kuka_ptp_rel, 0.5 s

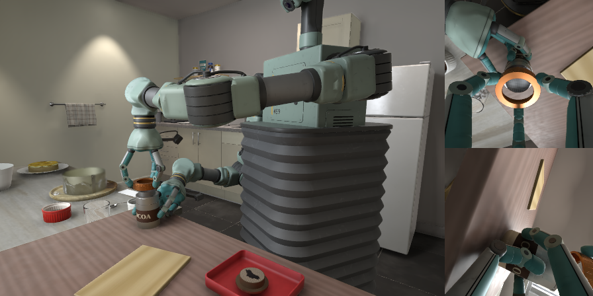R joints 2 16 -9 107 -129 66 128, 473 -73 25, 50 79 -34, 45 9 89, 57, tips 0 27 103, 9 8 148, -61 35 147. L joints 80 -1 -82 76 -141 117 156, 501 -84 132, 0 0 -100, -48 88 0, 64, tips 0 37 145, 34 -21 146, -37 -22 146. Torso joints 405. Base. Camera 578 672 341, -37 -92 -16, -93 37 0

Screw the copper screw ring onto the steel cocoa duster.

R: GRIP(42.1)
L: PTP_REL {A1 -1.88, A2 0.11, A3 -0.51, A4 -0.08, A5 -0.90, A6 -1.46, A7 0.57}
L: GRIP(49.5)
L: SET_thumb({thumb_x -0.5, thumb_y 1.4, thumb_z 0.4})
L: SET_index({index_x 0.3, index_y -0.9, index_z 0.3})
L: SET_middle({middle_x 1.2, middle_y -0.3, middle_z 0.0})
